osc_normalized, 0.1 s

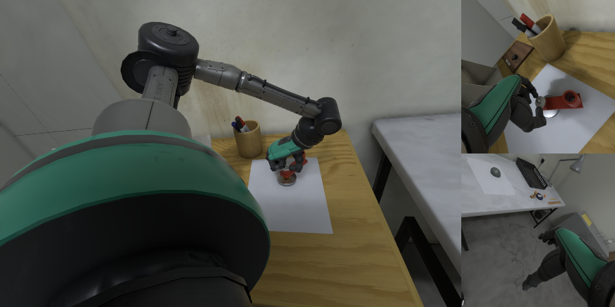R 409 -331 265, 0 0 -100, 100 0 0, 96, tips 15 -12 123, 21 106 124, 4 106 125, -13 107 122, -28 104 102. L 380 485 26, 0 1 -100, 61 -79 0, 11, tips 16 -27 106, 18 -62 107, 6 -44 67, -10 -41 60, -22 -41 55. Base. Head 67 32. Camera 129 82 461, 20 78 -59, 90 -39 -20

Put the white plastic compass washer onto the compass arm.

[0.000, 0.000, 0.000, 0.000, 0.000, 0.000, -1.00, 0.000, 0.000, 0.000, 0.000, 0.000, 0.000, 0.000, 0.000, 0.000, 0.000, 0.000, 0.000, 0.000, 0.000, 0.000, 0.002, 0.002, 0.004, 0.000, 0.000, 0.000, 0.74, 0.000, 0.009, 0.002, 0.000, -0.006, 0.000, 0.000, 0.000, 0.000, 0.000, 0.000, 0.000, 0.000, 0.000, 0.000, 0.000, 0.000, 0.000, 0.000, 0.000]
